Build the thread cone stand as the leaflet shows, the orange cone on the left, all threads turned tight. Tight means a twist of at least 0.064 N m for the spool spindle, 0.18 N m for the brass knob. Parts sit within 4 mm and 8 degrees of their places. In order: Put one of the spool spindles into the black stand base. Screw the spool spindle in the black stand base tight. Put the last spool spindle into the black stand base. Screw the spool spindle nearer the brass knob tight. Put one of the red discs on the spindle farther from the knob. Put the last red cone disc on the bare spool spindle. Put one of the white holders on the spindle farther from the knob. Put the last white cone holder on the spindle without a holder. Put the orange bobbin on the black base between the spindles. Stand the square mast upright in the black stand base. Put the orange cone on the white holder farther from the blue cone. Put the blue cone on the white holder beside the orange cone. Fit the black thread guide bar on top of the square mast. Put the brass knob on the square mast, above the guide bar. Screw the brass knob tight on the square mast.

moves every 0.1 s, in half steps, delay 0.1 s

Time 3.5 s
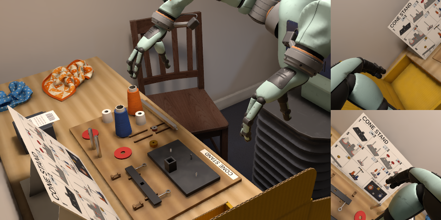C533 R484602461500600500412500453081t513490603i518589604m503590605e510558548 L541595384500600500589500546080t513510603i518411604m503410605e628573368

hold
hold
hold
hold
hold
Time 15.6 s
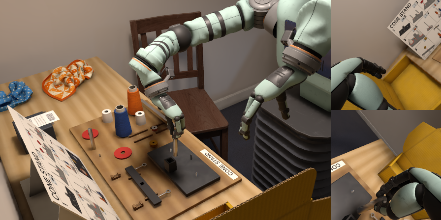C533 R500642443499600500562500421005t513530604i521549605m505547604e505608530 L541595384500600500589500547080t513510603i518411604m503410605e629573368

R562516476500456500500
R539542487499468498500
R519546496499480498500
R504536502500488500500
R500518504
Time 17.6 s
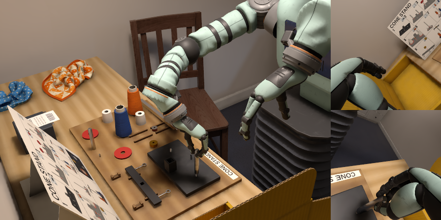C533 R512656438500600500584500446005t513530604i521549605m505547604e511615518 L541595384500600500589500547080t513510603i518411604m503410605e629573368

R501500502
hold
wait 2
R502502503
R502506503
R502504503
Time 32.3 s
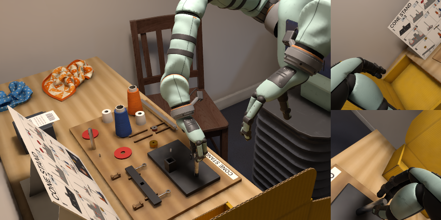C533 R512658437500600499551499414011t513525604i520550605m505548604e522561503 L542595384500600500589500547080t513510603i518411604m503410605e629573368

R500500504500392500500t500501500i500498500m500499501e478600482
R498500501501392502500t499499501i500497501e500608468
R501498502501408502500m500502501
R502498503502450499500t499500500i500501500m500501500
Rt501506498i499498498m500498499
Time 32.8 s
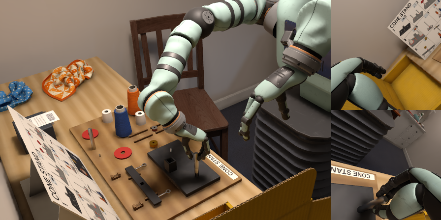C533 R512658438499600500599501485011t513526605i520549606m505548605e520584497 L541595384500600500589500547080t513510603i518411604m503410605e629573368

Rt501511497i499495498m500495498
Rt501513496i499494498m500493498
R502496503498512501500t501508498i499495499m500496499
R502498503498548501500t501508498m499495498e468472546
R503498505500584500500t501509497i499494498m499494497
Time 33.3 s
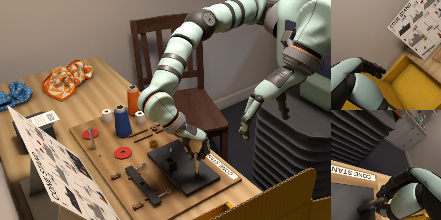C533 R512659438499600500599501483006t512529604i520548605m506547605e521585496 L541595384500600500589500546080t513510603i518411604m503410605e628573368

R503496505499598498500t502511497
R502496503499600498500
R502496503499600498500
R504498502499600498500
R504498502500600500500i498494498
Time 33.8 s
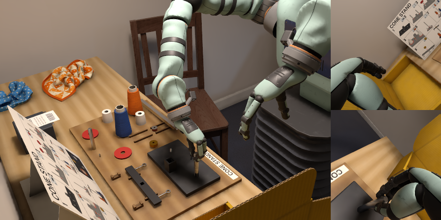C533 R512659438500600500555500417005t512530604i520548605m505547604e513571512 L541595384500600500589500546080t513510603i518411604m503410605e628573368

R504496502500600500500
R504498502500598500500
R504498502500598500500
R503498501498600501500e567470436
R501498502498600501500e553490447
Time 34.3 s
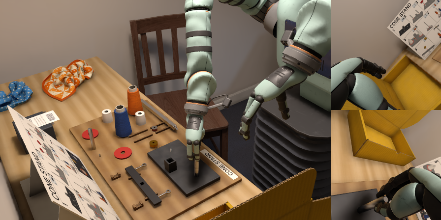C533 R512659438500600500457500410005t512529604i520547605m505546604e525556504 L541595384500600500589500547080t513510603i518411604m503410605e628573368

R501498502500600500500e534506460
R501498502500600500500e511526471
R501498502500598500500e493544479
R501498502502598499500t504512496e485558481
R502498503501600497500e498558471
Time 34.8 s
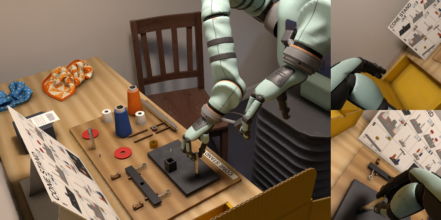C533 R512658438499600499402499482005t511529604i520547605m505546604e531559494 L541595384500600500589500547080t513510603i518411604m503410605e628573368

R502500503500600500500
R503500501500598500500e531548457
R503498501500586500500t502508497i499497498m500498499
R501498502500550500500t500502500i500499500m500499500
Rt500499500i499500500m500500499
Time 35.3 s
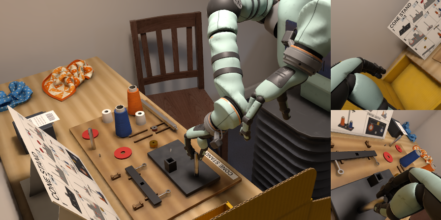C533 R512659438500600500419500559005t512529604i520548605m505546604e535571485 L542595384500600500589500547080t513510603i518411604m503410605e628573368

Rt500498500i500501500m500501500
R502498503500484500500t501498500i500502500m500502500e490502506
R501498502500444500500t501498500i500502500m500503500
R501498502500408500500t500498500i500502500
R502496503500394500500t500499500
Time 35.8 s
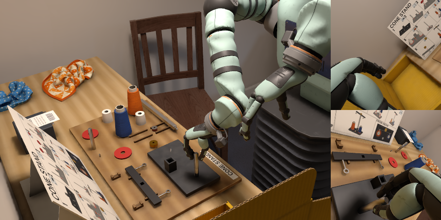C533 R512659438500600500408499539011t512526604i520550605m505549604e534570487 L541595384500600500589500547080t513510603i518411604m503410605e628573368

R502496503497392499500i500502500m500502500
R500498504497390499500t500501500m500502501
R499498503500390500500m500502501
R501498502500392500500
R499498503500392500500m500501500e457512573
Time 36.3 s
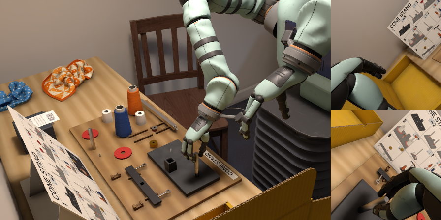C533 R512659438500600501420500440013t512526604i520552605m505551605e518567506 L541595384500600500589500546080t513510603i518411604m503410605e628573368

R499498503499392498500
R502500503499396498500e514468497
R500498500496408500500
R495490496496420500500e571452415
R498488497497416499500e541494442
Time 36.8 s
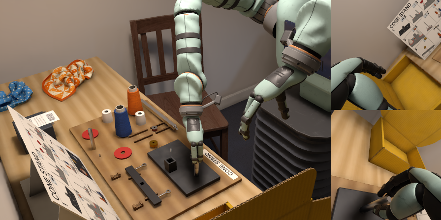C533 R512659438499600499503499400014t512526604i520552605m505552605e517561510 L541595384500600500589500547080t513510603i518411604m503410605e628574368

R505496504502404499500t501500500e498538476
R501498506502396499500t501501500e474566492 Le496500500
R500498504500392500500t501502500e473586490
R500500504500392500500t500501500i500495500m501496501e483602478
R500498504501392502500e503608461
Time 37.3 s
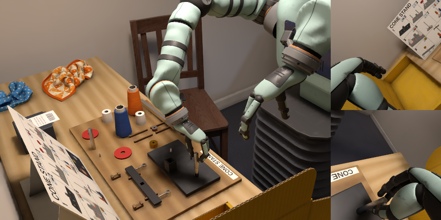C533 R512659438500600499578500437014t513525605i520552605m505552605e519571502 L541595384500600500589500547080t513510603i518411604m503410605e628573368

R502498503503414501500m500496500
R503498505502458499500i501500500m500494500
Rt500503499i500498499m500498499
Rt500507498i499496498m500497498
Rt501511497i499494498m499496497
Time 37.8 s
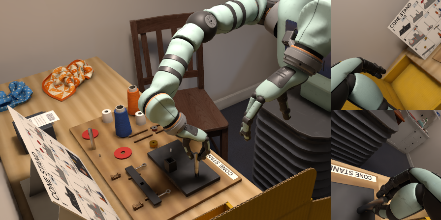C533 R512659438500600500600500492009t513527604i520549605m506547606e521586495 L542595384500600500589500547080t513510603i518411604m503410605e629573368

hold
R502496503500506500500t501510497i499494498m499494497
R502496503500538500500t501508498i499495499m500495498
R502496503500576500500t501507498i499496499m500496498
R503496505500594500500
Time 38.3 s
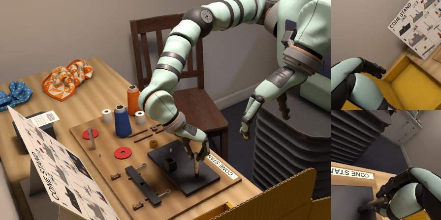C533 R512659438499600500596501472005t513529604i520548605m505546604e519584498 L541595384500600500589500546080t513510603i518411604m503410605e629573368

R502496503500598500500t501509497i498494498
R502498503499600498500t502510497m500495498
R504498502497600499500t502511496i498493497
R504498502500600500500
R502498503500600500500
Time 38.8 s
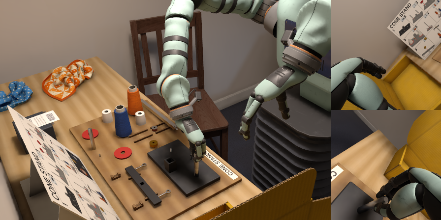C533 R512659438500600500535500406005t512529604i520547605m505546605e514568512 L541595384500600500589500547080t513510603i518411604m503410605e629573368

R502498503500598500500i499494498m500496498
R504498502500598500500
R504496502500598500500
R501496502498600501500e566480437
R501496502498600501500e544502452
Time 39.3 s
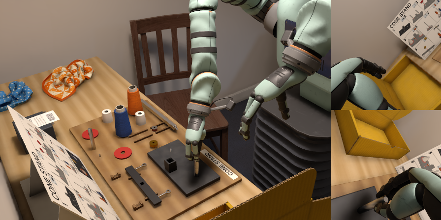C533 R512659438500600500453500412005t512529604i520547605m505546605e527555501 L541595384500600500589500547080t513510603i518411604m503410605e629573368

R501498502500598500500e518522467
R501498502502598499500e494542478
R502498503502598499500e485556481
R502498503502598499500e492558477
R502498503500600500500
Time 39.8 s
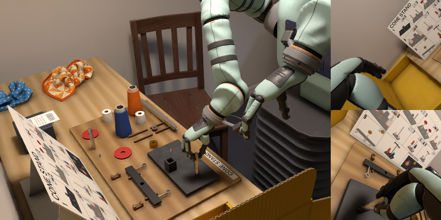C533 R512659438499600499401499486005t512528604i520546605m505546604e530561493 L541595384500600500589500547080t513510603i518411604m503410605e628573368

R504498502500600500500
R503498501500594500500t503510497i499496498m500498499e522554467
R503498501499558498500t501504499i500498499m500499499
R501498502499520498500t500499500i500499500m500499500
Rt500498500i500501500m500501500
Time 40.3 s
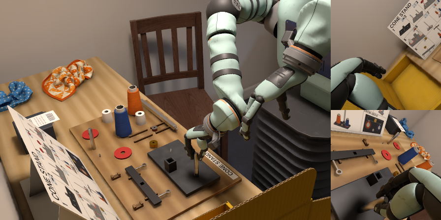C533 R512659438500600500422500562006t512529604i520547605m505547605e535573485 L541595384500600500589500547080t513510603i518411604m503410605e628573368

R502498503498494501500t500498500i499502500
R502498503499458503500t500498500m500502500
R501498502501416502500i500502500
R499496503500396500500i500501500
R502496503499390498500t500501500
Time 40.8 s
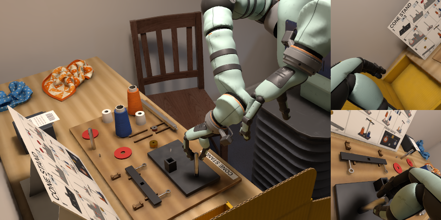C533 R512659438499600500403499526011t511525604i520550605m505549605e532569489 L541595384500600500589500547080t513510603i518411604m503410605e628573368

R502498503500390500500m500501500
R501498502500392500500t501501500i500502500m500503500
R501498502499392498500
R499498503499392498500e450518577
R498498504498392501500e471502558
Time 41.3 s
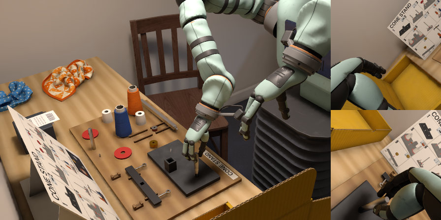C533 R512659438500600501429501429013t512526604i520552605m505551605e515568509 L541595384500600500589500547080t513510603i518411604m503410605e629573368

R500498504499392498500
R501498502499402498500
R497494495496414500500e571448415
R497488495494418501500e546486439
R504494502500406500500e504532470
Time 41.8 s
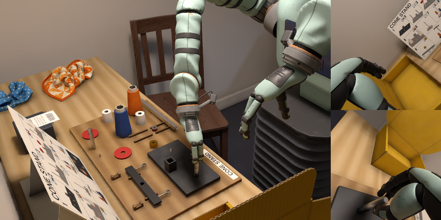C533 R512659437499600499515499401014t512526604i520552605m505552605e521559506 L541595384500600500589500547080t513510603i518411604m503410605e629573368

R500496504502396499500t500501500e479562491 Le497502499
R500498507502392499500e474582492
R500498504500392500500t500501500i500497500m500497500e481598483
R501498502501392502500t500499500i500496500m500496500e499608466
R500500504503408501500t500499500i500495500m500496500
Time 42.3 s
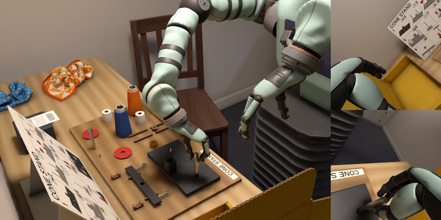C533 R512659438500600499592500460013t513526604i520551605m505551605e518575502 L541595384500600500589500547080t513510603i518411604m503410605e629573368

R502498503502450499500i500495500m500496500
R504496502t500501500i500499500m501500500
R501498506500498500500t501506499i499498499m500499499
Rt501510497i499496498m500498498
R502496503t501513496i499494497m499495497
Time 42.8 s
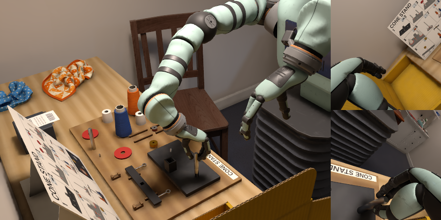C533 R512659438500600500600500492008t513527604i520549606m505548605e521587495 L541595384500600500589500547080t513510603i518411604m503410605e628573368

R502496503500514500500i499493497
R502496503500552500500t501511497m500495498e468470548
R503496505500586500500i498493498m500494498
R503496505498600501500t502512496i498492497
R503496505500604500500
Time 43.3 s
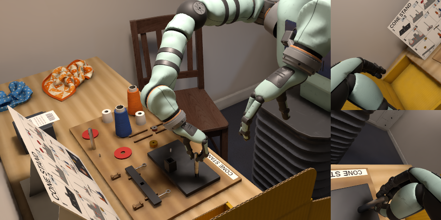C533 R512659438499600500590501457005t512530604i520548605m505547604e515580504 L541595384500600500589500546080t513510603i518411604m503410605e629573368

R504496502499604498500
R504496502499604498500
R504496502499604498500
R504496502500602500500
R504496502500604500500
